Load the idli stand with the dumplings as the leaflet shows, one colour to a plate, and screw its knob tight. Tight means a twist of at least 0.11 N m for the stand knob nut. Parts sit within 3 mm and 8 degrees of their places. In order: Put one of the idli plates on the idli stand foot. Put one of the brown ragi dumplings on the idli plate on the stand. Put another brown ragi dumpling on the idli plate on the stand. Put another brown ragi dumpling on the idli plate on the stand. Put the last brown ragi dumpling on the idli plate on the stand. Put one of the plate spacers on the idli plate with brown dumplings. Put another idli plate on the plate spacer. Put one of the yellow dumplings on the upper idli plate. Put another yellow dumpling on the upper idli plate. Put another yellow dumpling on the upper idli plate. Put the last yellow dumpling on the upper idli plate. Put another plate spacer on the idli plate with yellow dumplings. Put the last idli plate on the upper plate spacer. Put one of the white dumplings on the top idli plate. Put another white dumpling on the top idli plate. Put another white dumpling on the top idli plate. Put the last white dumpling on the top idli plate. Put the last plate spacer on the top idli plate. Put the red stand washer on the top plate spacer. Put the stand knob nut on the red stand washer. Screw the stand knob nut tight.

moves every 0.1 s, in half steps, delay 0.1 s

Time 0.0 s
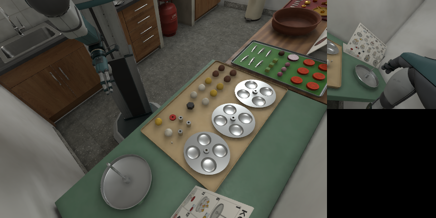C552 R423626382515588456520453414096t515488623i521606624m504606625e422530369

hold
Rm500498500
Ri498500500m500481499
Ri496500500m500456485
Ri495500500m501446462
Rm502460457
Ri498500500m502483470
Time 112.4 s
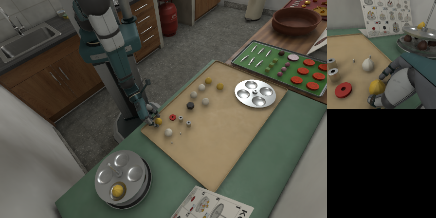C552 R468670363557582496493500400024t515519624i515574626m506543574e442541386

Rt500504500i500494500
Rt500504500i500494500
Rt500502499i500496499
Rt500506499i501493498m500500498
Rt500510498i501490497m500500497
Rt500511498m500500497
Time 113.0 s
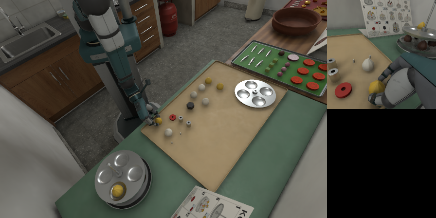C552 R468670363557582496493500400019t515522624i515568625m506543573e442541386

Rt501512498i501491498m500500497
R500492500m500500497
R500476500t501510498i502491498m500500497
R500454497m500500497
R497432493500502500500
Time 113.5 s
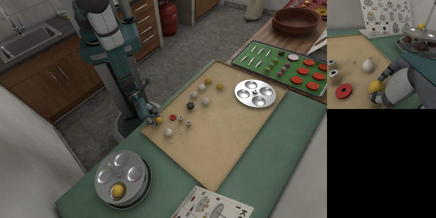C552 R468667363557582496493500400016t515525624i516567625m506543568e440536388

R492428477500506500500i501490498m500500497
R483438448502510501500
R476454424502514501500t501509498m500500497
R468468411500518500500
R457478408500518500500
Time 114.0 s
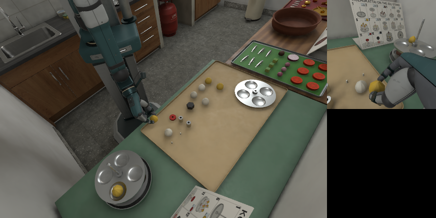C552 R464651350557582492485500401015t516525624i516566625m506543564e429522393

R453482408500518500500m500501499
R447480408500518500500
R442480412500518500500
R438482414500518500500
R434482416500518500500
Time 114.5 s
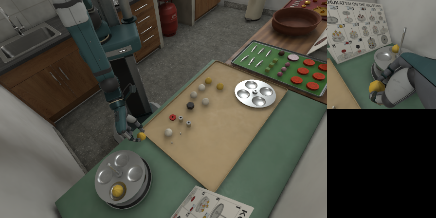C552 R452646327554582482468501405015t516525624i516566625m506544563e419521390

R434486424497516500500
R436492432497516500500
R450506450500512500500
R471522472
R487522491
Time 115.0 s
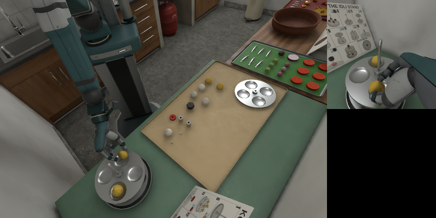C552 R438645309552582475456501410015t516526624i516566625m506544563e413524385

R494512498
hold
R497500500500500500500
hold
hold
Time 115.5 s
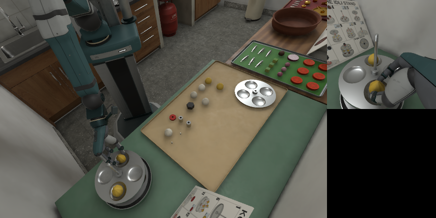C552 R437647309551582475456500410015t516526624i516566625m506544563e413526384

R498504499
R498506499
R498506499
R500506500
hold
hold
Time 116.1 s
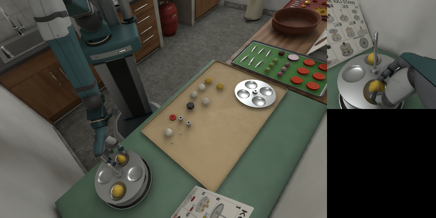C552 R436649309551582475456500410015t516526624i516566625m506544563e413527383

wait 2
Rt500504499i500496499
Rt500499500i500499500
Rt500498500i500502500
Rt500496500i500504500
Rt500496500i500505500
Ri500503500
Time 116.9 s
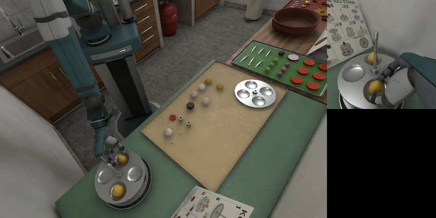C552 R436649309551582475456500410021t516521624i516570625m506544563e413527383

Rt500499500i500503500m500499504
Ri500502500m500500506
R500490500i500502500m500500507
R500472500m500500506
R503452502t500499500m500500505
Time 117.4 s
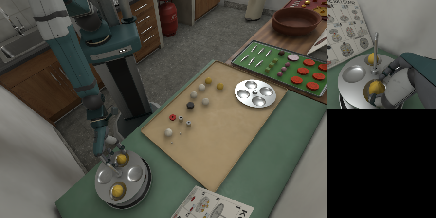C552 R436646309551582475456500410024t515520624i516573625m506544571e412525385

R512438504499496502500
R536446511499488504500m500500502
R568468522500478510500
R593492532501470513500
R604508540500466514500
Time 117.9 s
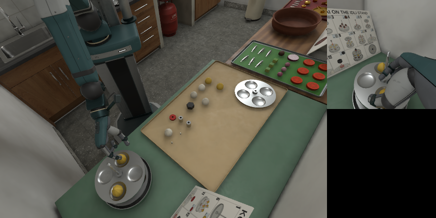C552 R449636313549585482469498405024t515519624i516574625m506544574e416517393

R606514544500464514500
R606516548500464514500
R604516554500464514500
R600516559498464513500
R598516562496464512500
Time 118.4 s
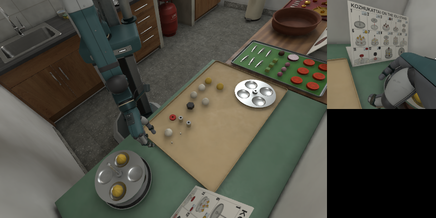C552 R474641326541591496502495400024t515519624i516574625m506544574e428519396

R596516566496464512500
R592516571495464514500
R587516574495464514500
R585516578496464512500
R584516579495464511500
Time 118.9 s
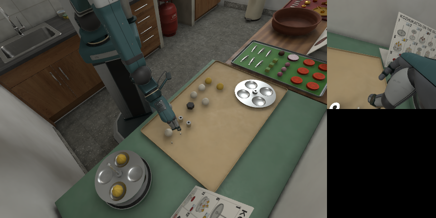C552 R497645344529596504535493407024t515519624i516574625m506544574e440521401

R580516581495464511500
R574516585495464511500
R569516589495464511500
R567516592493464510500
R564516592493464510500
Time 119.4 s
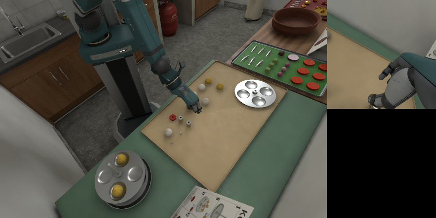C552 R515650366517598505565493424024t515519624i516574625m506544574e451524409

R560516595493464510500
R556516597493464510500
R550516599491464509500
R546516601491462509500
R543516602491464509500
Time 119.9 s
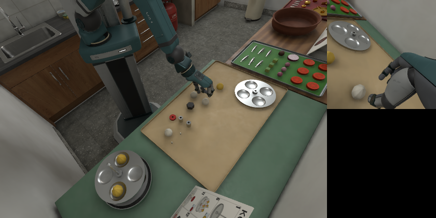C552 R528654391507600502587495450024t515519624i516574625m506544574e460526420

R539516604493464507500
R535516606491464506500
R529516604491464506500
R525516599493466507500
R519514587494470505500
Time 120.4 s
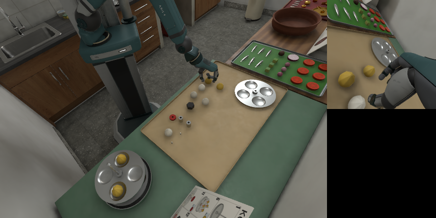C552 R536659416500600494598499481024t515519624i516574625m506544574e467529432

R514510566495478504500
R507504542496486502500
R502502521
hold
hold
